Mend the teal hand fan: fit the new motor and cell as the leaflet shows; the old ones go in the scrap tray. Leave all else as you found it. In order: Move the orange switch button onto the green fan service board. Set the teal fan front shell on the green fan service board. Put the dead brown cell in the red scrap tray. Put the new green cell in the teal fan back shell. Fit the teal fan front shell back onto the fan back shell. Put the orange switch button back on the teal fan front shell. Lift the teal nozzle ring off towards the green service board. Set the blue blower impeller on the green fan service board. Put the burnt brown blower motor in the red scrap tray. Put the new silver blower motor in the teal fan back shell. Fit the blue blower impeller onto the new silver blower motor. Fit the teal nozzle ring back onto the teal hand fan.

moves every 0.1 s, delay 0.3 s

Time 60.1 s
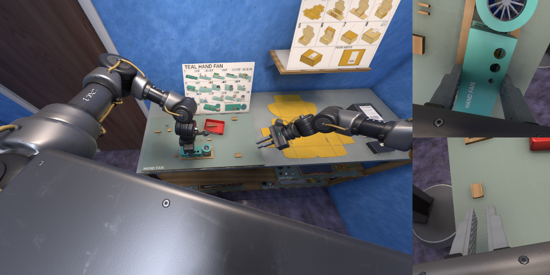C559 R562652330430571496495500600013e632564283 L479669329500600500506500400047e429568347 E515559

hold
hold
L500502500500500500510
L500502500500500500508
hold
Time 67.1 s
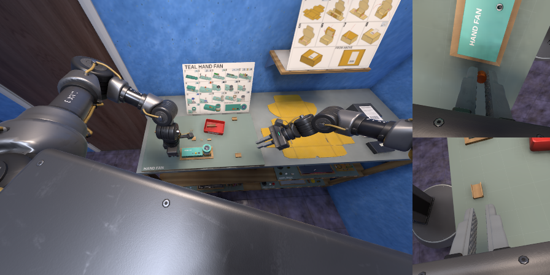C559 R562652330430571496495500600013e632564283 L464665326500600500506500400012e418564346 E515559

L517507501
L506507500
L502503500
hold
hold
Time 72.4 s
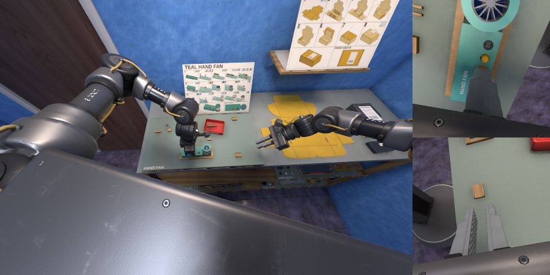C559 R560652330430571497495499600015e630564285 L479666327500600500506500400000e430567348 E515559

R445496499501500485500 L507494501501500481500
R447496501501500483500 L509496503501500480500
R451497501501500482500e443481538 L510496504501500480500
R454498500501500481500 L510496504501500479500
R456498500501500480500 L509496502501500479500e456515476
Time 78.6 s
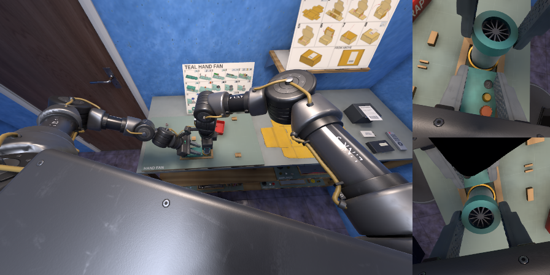C559 R499657331501600501494499600045e550557314 L490667331573569504506500400034e386586325 E515559

R528497503
R536511504499500500500e531502501
R536526503e528513500
R528534503e521520498
R517533502e510522498
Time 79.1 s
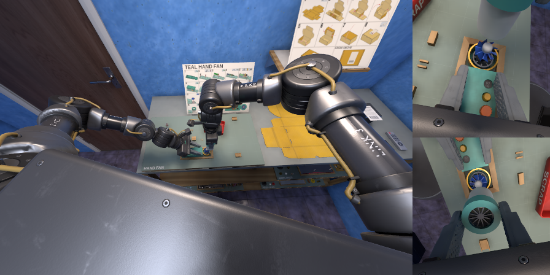C559 R508648332501600501495499600045e560552316 L490667331572569504506500400034e387586326 E515559

R507526502e502517498
R501518501e500512498
R500511501500500500511e499507499
R500505501
R500502501
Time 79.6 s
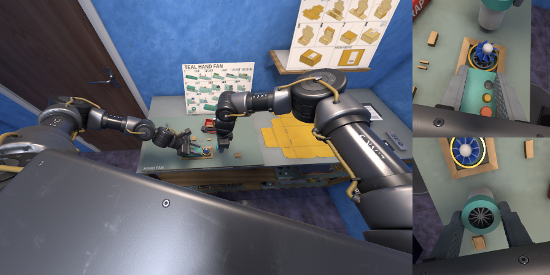C559 R517662332500600500494500600045e565561315 L490667331572569504506500400034e386586325 E515559

hold
hold
hold
hold
hold
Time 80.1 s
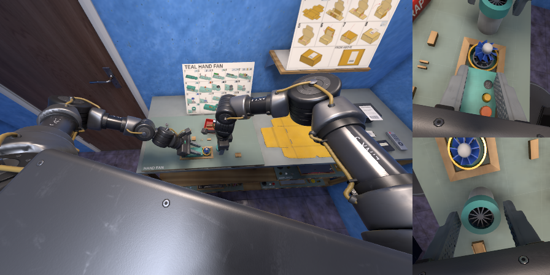C559 R518664332500600500494500600056e565561315 L490667331572569504506500400034e386586325 E515559

hold
R500500500
hold
R500501501
hold
R500501501
R500495501
R500486501
R491481501500500500485
R474483499
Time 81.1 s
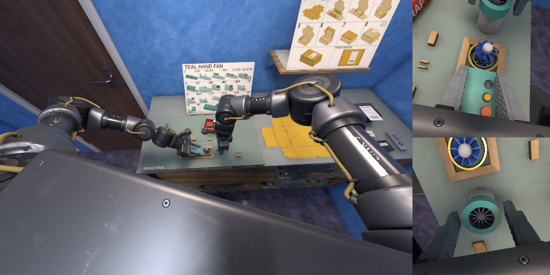C559 R517664332500600500494500600056e565561315 L490667331572569504506500400034e386586325 E515559

R459494498
R453511498
R463522499
R481524500e481523493
R497519502e497521495
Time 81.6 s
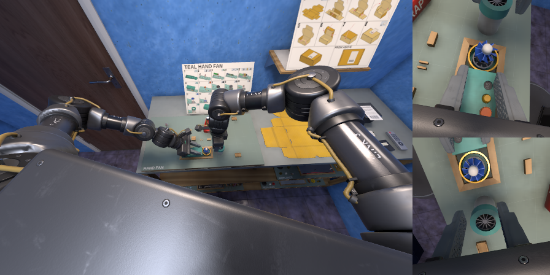C559 R506658331500600500494500600041e553559315 L490667331572569504506500400034e386586326 E515559

R502514501e503517496
R502508501
hold
R499501501500499500500
R499501501500499500485
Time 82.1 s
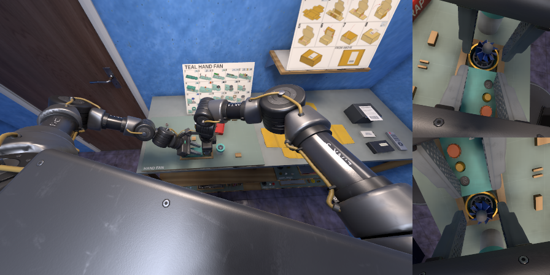C559 R499667331500600500495500600041e548569312 L490667331572569504506500400034e386586325 E515559

hold
hold
hold
hold
hold
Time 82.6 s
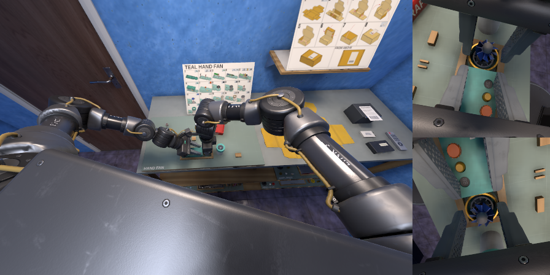C559 R499668331500600500494500600041e548569312 L490668331572569504506500400034e386586325 E515559

hold
hold
hold
R500500501500500500496
hold
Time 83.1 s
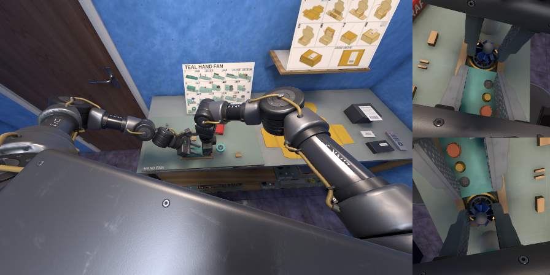C559 R499668331500600500494500600030e549569312 L490668331572569504506500400034e386586326 E515559

hold
hold
R501495502
R502488503
R509484513
R519488525
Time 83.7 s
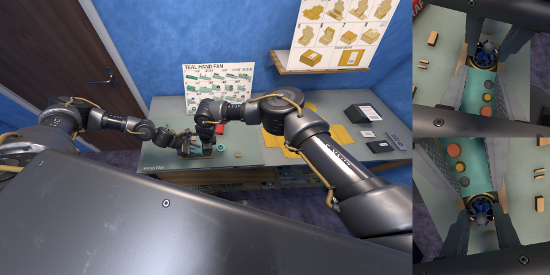C559 R499668331500600500494500600030e549568312 L490668331572569504506500400034e386586325 E515559

R527503536
R529519538
R522531529
R512533518
R504526507
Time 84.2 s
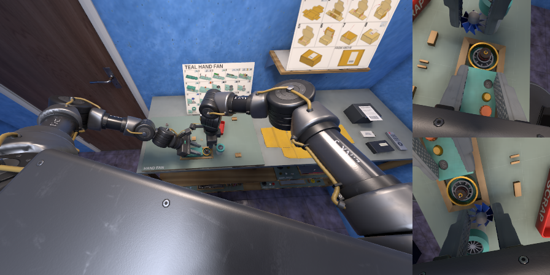C559 R507664341500600500494500600030e552567313 L490668331572569504506500400034e386586326 E515559

R501514502500500500511
R500505501
hold
R500501501
hold
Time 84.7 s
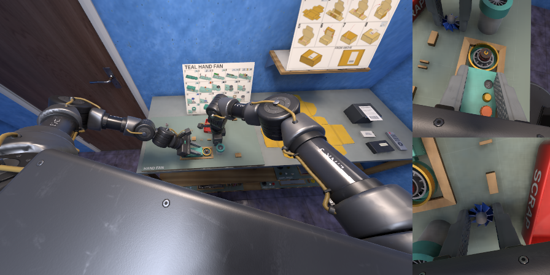C559 R512676347500600500494500600030e549574311 L490668331572569504506500400034e387586326 E515559

hold
R500484501 L498502499
R502467501 L499494499
R511460502 L501491500
R522465501e531470508 L502490499500500502491e502491506
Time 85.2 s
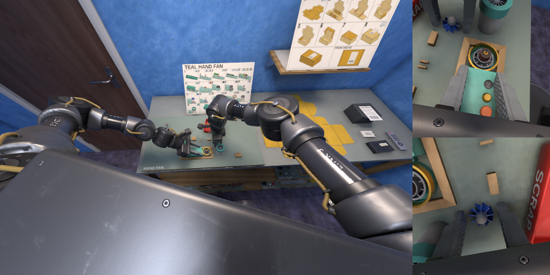C559 R512674347500600500494500600041e550573311 L490667331572570504506500400034e386586325 E515559

R537475502 L503491499500500506500
R547486502 L506491499499500512500
R554496503 L508493500499500517500
R555500503 L509497501499500520500
R554502503 L509499501499500521500
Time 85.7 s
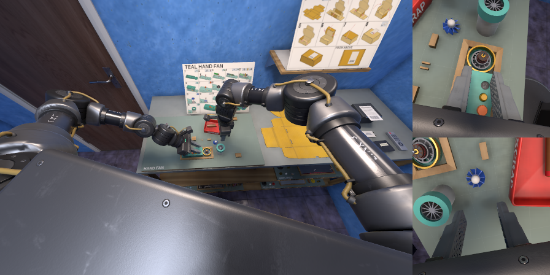C559 R525658348500600500494500600041e567560314 L491663330565576504506500400025e390581330 E515559

R551502503 L508500500499500521500
R540501502e527494494 L507501500499500521500
R527499501 L507502500499500521500
R513499500 L507502501498500521500
R504501500500501500500 L507504501498500521500e568483510
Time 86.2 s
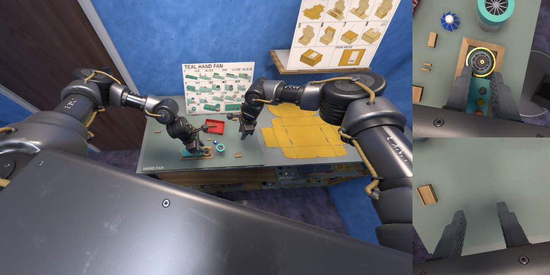C559 R550659349500600500494500600041e586558311 L495662330536593502506500400025e414572344 E515559

R500501500 L507506501499500519500e562489504
L506509500500500516500
L503513499500500510500
L500516499
L498515500
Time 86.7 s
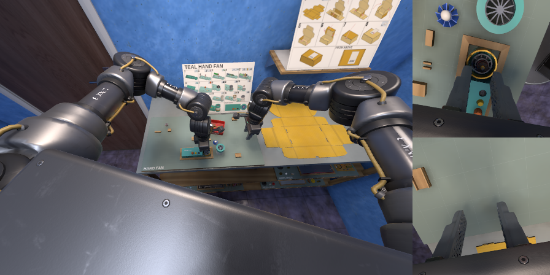C559 R554659349500600500494500600041e589557311 L499664331504600500506500400025e445567347 E515559

L499510500
L500505500500500500500
hold
hold
L501500499500500500486
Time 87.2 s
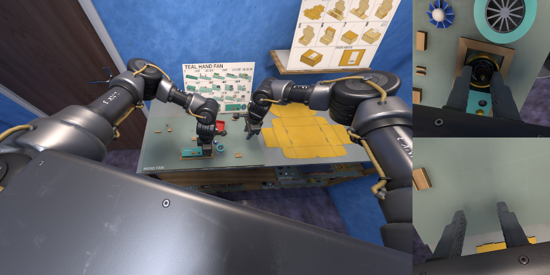C559 R554659349500600500494500600041e589557311 L499670331500600500506500400025e449570346 E515559

L500500500
hold
hold
hold
hold
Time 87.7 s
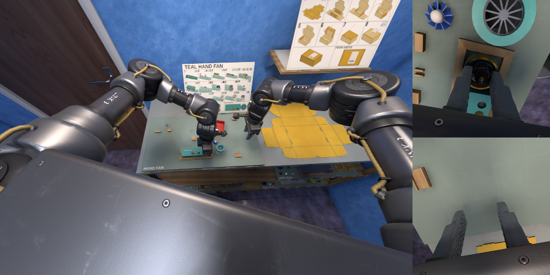C559 R554659349500600500494500600041e589557311 L499670331500600500506500400015e449571346 E515559

L500500500500500500496
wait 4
R500499499
hold
hold
hold
L500494499
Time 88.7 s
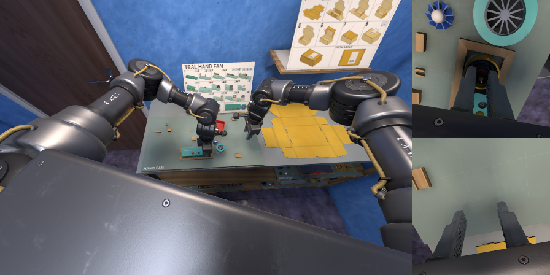C559 R554659349500600500494500600041e589557311 L499670331500600500506500400015e449571346 E515559

L501487501
L506476511500503500500
L512470523500505500500
L519472536500508500500
L524480544500510500500e519479500
L527488550500511500500e527483498
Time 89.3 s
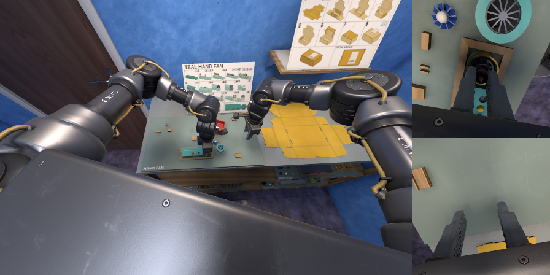C559 R554658349500600500494500600041e589557311 L501664333500600500504500400015e449564348 E515559

L527495550500511500500e532490495
L527502549500511500500e537499491
L525506547501510500500e540504487
L518513534501508499500
R500500499 L511515521
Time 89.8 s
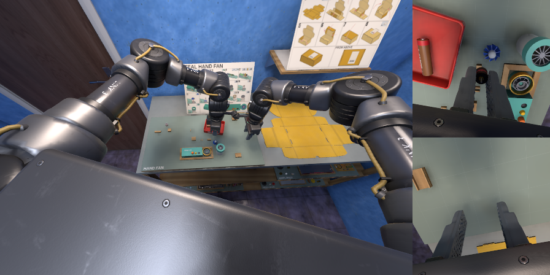C559 R554658349500600500494500600041e589557311 L513656356500600499486499401015e463557346 E515559

L504512509501502500500
hold
hold
L500500499
hold
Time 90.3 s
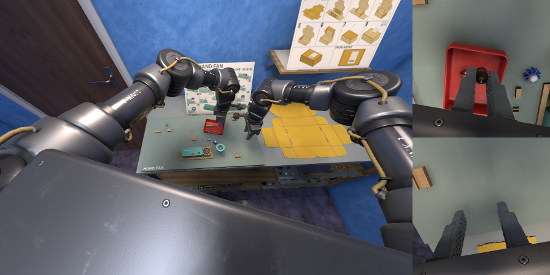C559 R554659349500600500494500600041e589557311 L519662369500600500476500403015e474562341 E515559

L500503499
L499509498
L499517497
L499525498
L500525500
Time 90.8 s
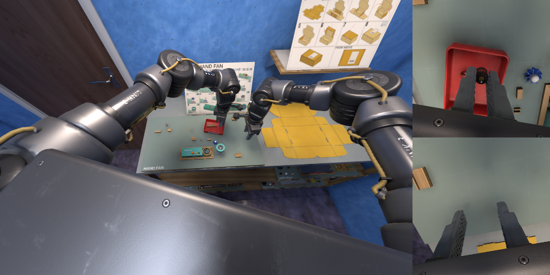C559 R554659349500600500494500600041e589557311 L519663369500600500476500403015e474563341 E515559

L500517500
L501508500500500499510
hold
L499500500
hold
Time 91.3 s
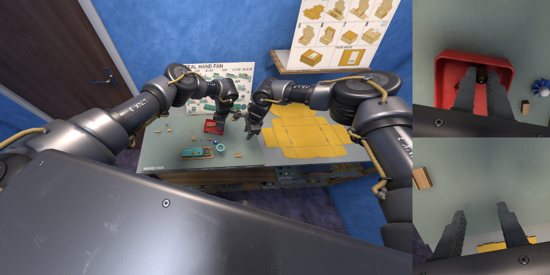C559 R554659349500600500494500600041e589557311 L519673369500600500476500403015e477571338 E515559

hold
hold
L500488500
L497477500
L486472502
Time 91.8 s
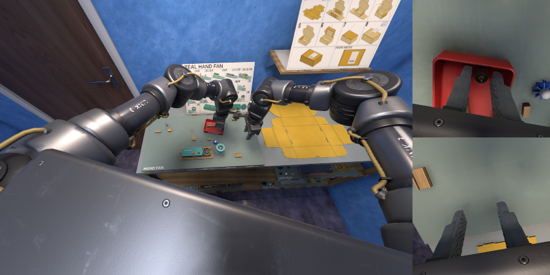C559 R554659349500600500494500600041e589557311 L519673369501600500476500403025e476571338 E515559

L470475503
L455481505e452478519
L446487506500500500500
L442492506
L442494506
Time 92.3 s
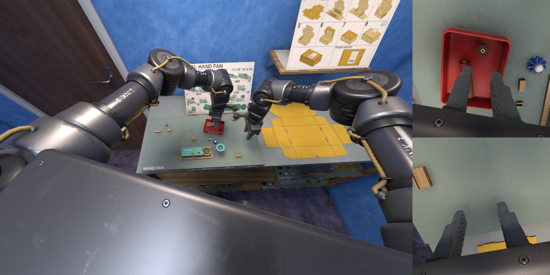C559 R554659349500600500494500600041e589557311 L509661370500600500476500403025e462561346 E515559

L441495506
L441497506e448492501
L441500506e452491498
L441501507
L441503506
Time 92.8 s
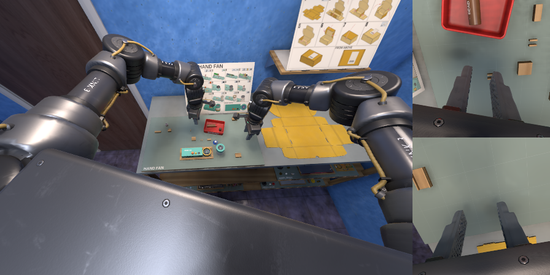C559 R554659349500600500494500600041e589557311 L479659373501600500476500403025e433555349 E515559

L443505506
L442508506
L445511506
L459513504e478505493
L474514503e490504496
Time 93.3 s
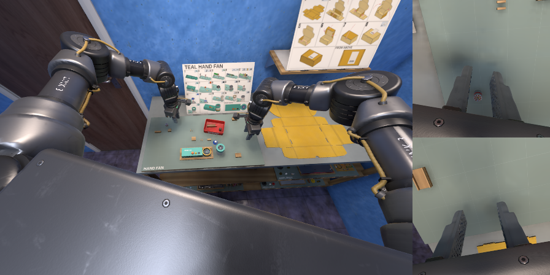C559 R554659349500600500494500600041e589557311 L449661376500600500476500403025e411554346 E515559

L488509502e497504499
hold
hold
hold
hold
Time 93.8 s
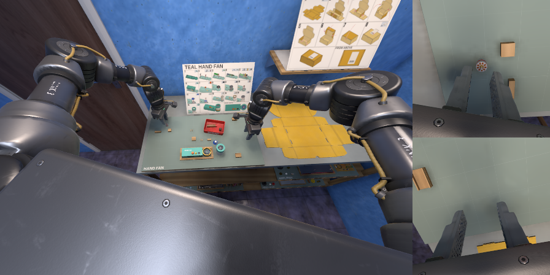C559 R554659349500600500494500600041e589557311 L436666378500600500476500403025e404556343 E515559

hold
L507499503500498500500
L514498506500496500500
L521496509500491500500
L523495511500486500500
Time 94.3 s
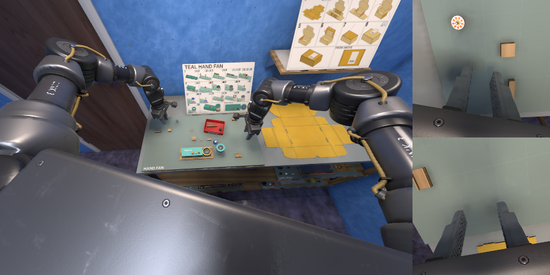C559 R554659349500600500494500600041e589557311 L437665378500600500477500403025e405556344 E515559

L523496511500484500500
L520499510500485500500
L514502507500488500500
L509505504500492500500
L504505502
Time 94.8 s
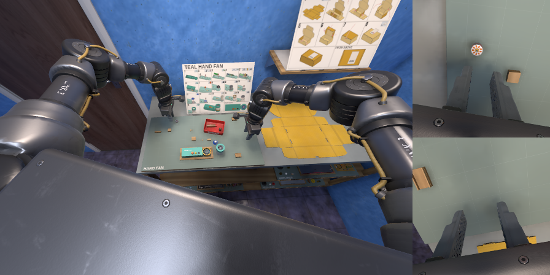C559 R554659349500600500494500600041e589557311 L448664383500600500499500400025e414558346 E515559

hold
hold
hold
L502505500
L505511500
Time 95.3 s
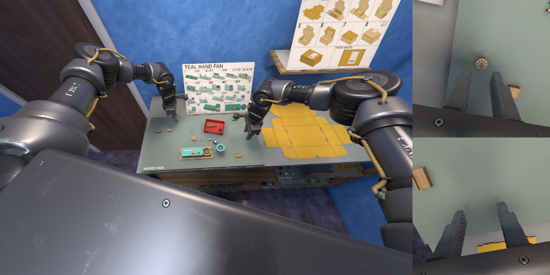C559 R554659349500600500494500600041e589557311 L450666385500600500506500400025e418560347 E515559

L504517500
L502518500
L500515500
L500510500
hold
hold
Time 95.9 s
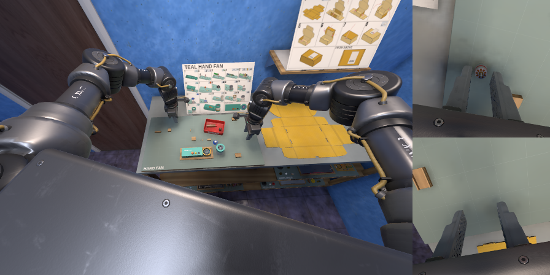C559 R554659349500600500494500600041e589557311 L452672385500600500506500400025e421566346 E515559

hold
L500500500500500500486
hold
hold
hold
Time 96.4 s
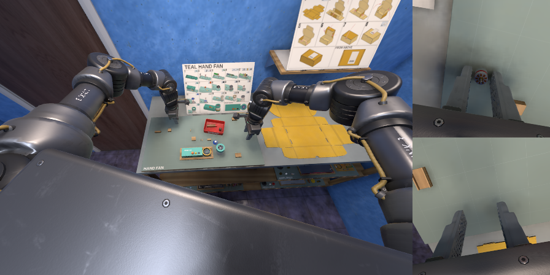C559 R554659349500600500494500600041e589557311 L452674385500600500506500400025e421566346 E515559

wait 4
L500497499
L502493498
L509482490
L518473480e491478501
L527472468e494479502
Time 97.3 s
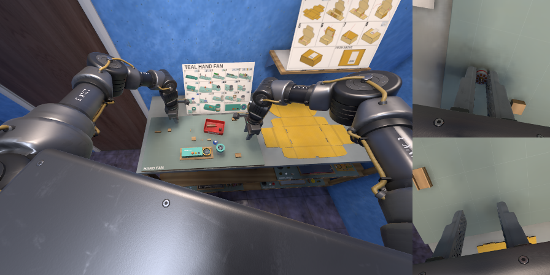C559 R554659349500600500494500600041e589557311 L452673384500600500506500400015e421566346 E515559

L534478460500500501500e502485502
L538484456e508492502
L539488455e515496503
L540491454e520500503
L540494454e526503503
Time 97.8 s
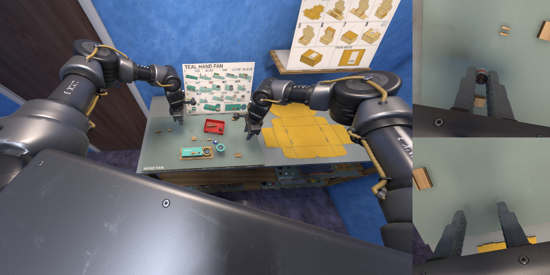C559 R554658349500600500494500600041e589557311 L466661369500600501506501400015e420558348 E515559

L541496454e532503503
L540499453e537506502
L540503454e540509500
L538507456
L529511466
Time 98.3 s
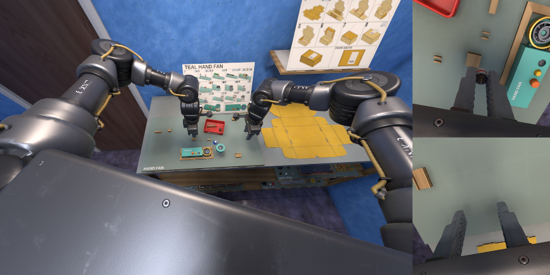C559 R554659349500600500494500600041e589557311 L486658346500600501506501400015e434559349 E515559

L518513479
L508510490
hold
hold
hold
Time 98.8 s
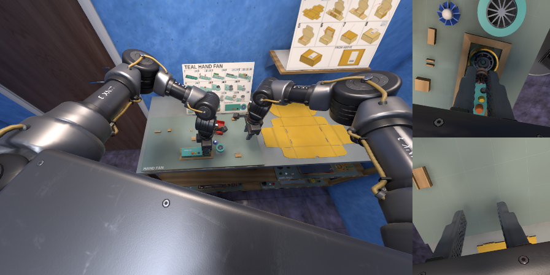C559 R554659349500600500494500600041e589557311 L499663331500600500506500400015e448565347 E515559

hold
L500508500
L500516500
L500519499
L500515500
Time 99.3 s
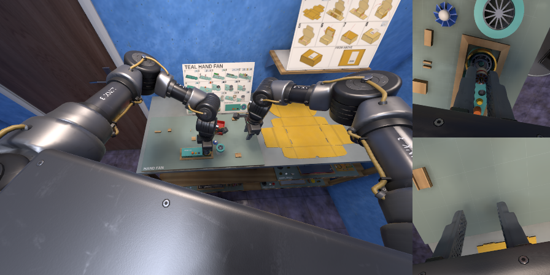C559 R554659349500600500494500600041e589557311 L499664331500600500506500400015e449566347 E515559

L500509500
hold
hold
hold
L500501500500500500510
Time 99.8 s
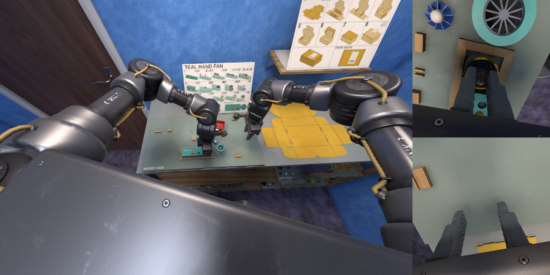C559 R554659349500600500494500600041e589557311 L499671331500600500506500400015e449571346 E515559

hold
hold
hold
hold
hold
R490500499 L500488499
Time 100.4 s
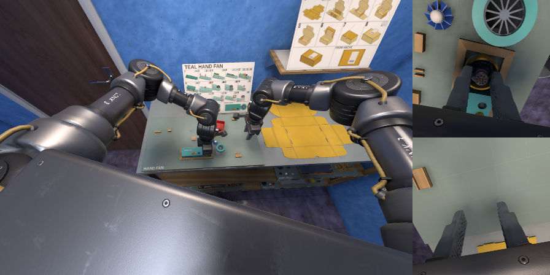C559 R554659349500600500494500600041e589557311 L499671331500600500506500400025e449571346 E515559

R477500499 L499475499500500499519
R460500498 L492462499500500495500e478471508
R448499497 L481458498500500491537e458469508
R441498496 L467464496501500486500e431479503
R440500496 L457474494501500482528
R442507496 L450483492501499482500
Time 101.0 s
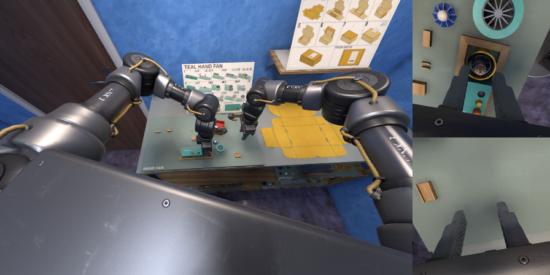C559 R542659349500600500494500600041e578559313 L497660330504600500506500400044e440561349 E515559

R447514496 L449489492500500484500
R465519497 L459493493500500489500
R483521499 L471495495500500494500
R496515500 L487497497
hold
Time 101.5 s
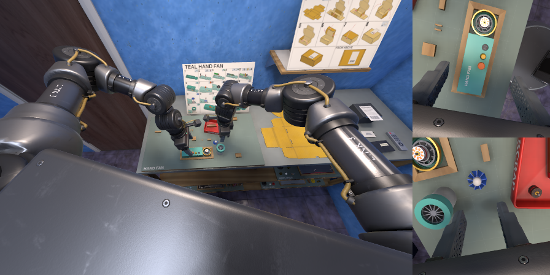C559 R515662347500600499494501600041e556565313 L475649327531595502506500400080e395561338 E515559

hold
hold
hold
hold
hold
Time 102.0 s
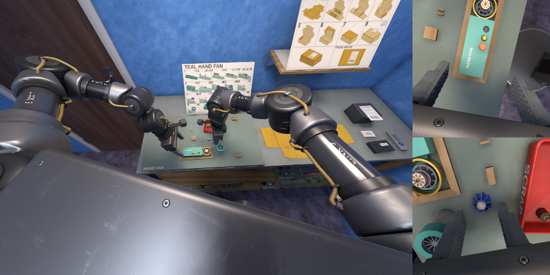C559 R512667347500600500494500600041e552568312 L469648326534594502506500400080e388561335 E515559

R500502500
R500514500
R499525499
R499523499
R499513500
